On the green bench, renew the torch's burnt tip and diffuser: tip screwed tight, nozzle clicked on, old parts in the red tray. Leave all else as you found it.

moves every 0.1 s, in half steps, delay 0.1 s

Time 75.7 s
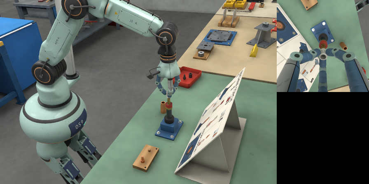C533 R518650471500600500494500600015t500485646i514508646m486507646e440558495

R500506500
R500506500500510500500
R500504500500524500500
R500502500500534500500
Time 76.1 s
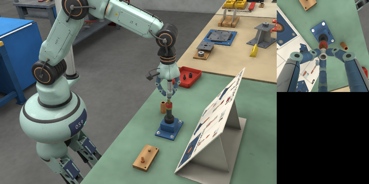C533 R518651471500600500503500600015t500485646i514508646m486507646e440558495

R500504500500538500500
R500504500500540500500
R500502500500540500500
R500502500500538500500t500506497i492495496m507496497
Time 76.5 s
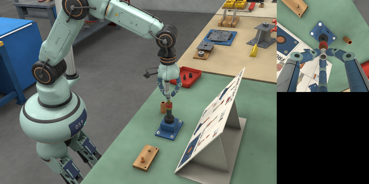C533 R518652471500600500532500595015t500485646i514508646m486508646e440559495

R500502500500536500500i493495496
R500502500500538500500
R500502500500538500500t500505498
R498504500500538500500
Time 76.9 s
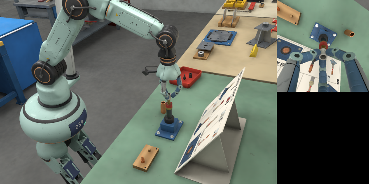C533 R518652471500600500558500582015t500485646i514508646m486507646e440559495

R498504500500538500500
R500504500500528500500
R500508500500514500500
R500510500
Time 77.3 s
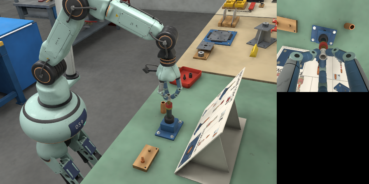C533 R518653471500600500573500568015t500485646i514508645m486507646e441559495

R500510500
R500510500
R500512500
R500512500
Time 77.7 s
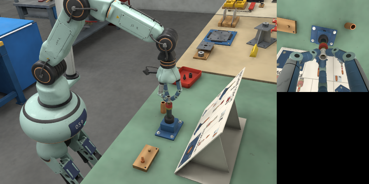C533 R518656471500600500573500568015t500485646i514508645m486507646e441560495

R500512500
R500512500
R500512500
R500512500
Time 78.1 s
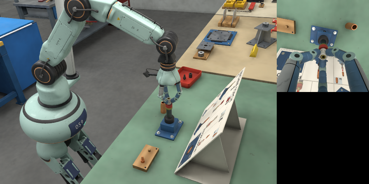C533 R518658471500600500573500568015t500485646i514508645m486507646e442560494

R500514500t500506497
R500500500t500508497i491495496m509495496
Rt500508496m510495495
Ri491494495
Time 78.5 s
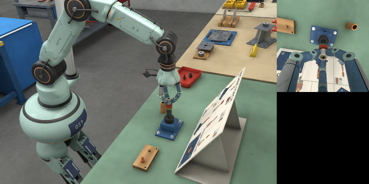C533 R518658471500600500573500568015t500486646i514508645m486507646e442560494

hold
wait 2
R500502498500498500500t500506497i493495496m508496496
R500502498500496500500t500502499i497498499m503498499
R500500500500496500500t500499500i501500500m499500500
